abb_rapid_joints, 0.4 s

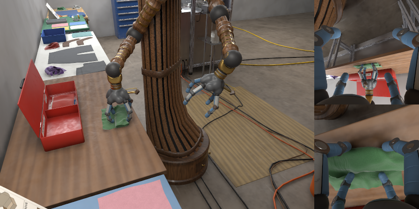R joints 10 -41 63 105 36 -85 32, -79 -617 869, 1 1 -100, -22 -98 -2, 104, tips 0 -62 179, 62 0 179, 0 62 179, -63 0 179. L joints -52 55 -37 26 61 -82 -147, 331 -479 983, -50 -14 -86, 78 -51 -37, 160, tips 0 89 179, 90 0 179, 0 -90 179, -90 0 179. Torso joints 600. Base. Camera 654 -1505 1599, -42 75 -51, 88 47 -3
T_ROB_R: MoveAbsJ [10.5,-40.6,62.7,104.7,36.2,-85.0,32.4], vmax, fine, tool0;
T_ROB_R: g_MoveTo 103.8;
T_ROB_R: Set_thumb [0.0,-61.7,179.3];
T_ROB_R: Set_index [61.6,0.1,178.9];
T_ROB_R: Set_middle [0.1,61.7,178.9];
T_ROB_R: Set_ring [-62.8,-0.1,178.9];
T_ROB_L: MoveAbsJ [-51.9,55.4,-36.6,26.3,61.3,-82.4,-146.9], vmax, fine, tool0;
T_ROB_L: g_MoveTo 159.7;
T_ROB_L: Set_thumb [0.0,89.4,178.5];
T_ROB_L: Set_index [89.6,0.1,178.9];
T_ROB_L: Set_middle [0.0,-89.9,178.7];
T_ROB_L: Set_ring [-90.1,0.0,179.1];
Set_torso [600.3];
Set_base [0.0,0.0,0.0];

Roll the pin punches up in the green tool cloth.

T_ROB_R: MoveAbsJ [10.3,-40.7,63.3,103.5,38.8,-84.1,35.8], vmax, fine, tool0;
T_ROB_R: g_MoveTo 106.2;
T_ROB_R: Set_thumb [0.0,-61.5,179.3];
T_ROB_R: Set_index [61.2,0.2,179.7];
T_ROB_R: Set_middle [-1.2,64.3,179.1];
T_ROB_R: Set_ring [-68.6,1.8,180.8];
T_ROB_L: MoveAbsJ [-52.0,55.5,-36.5,26.0,61.3,-82.3,-147.0], vmax, fine, tool0;
T_ROB_L: g_MoveTo 159.5;
T_ROB_L: Set_thumb [0.0,89.6,178.5];
T_ROB_L: Set_index [90.2,0.1,178.4];
T_ROB_L: Set_middle [0.0,-89.4,178.5];
T_ROB_L: Set_ring [-90.2,0.0,178.5];
Set_base [0.1,0.2,0.0];
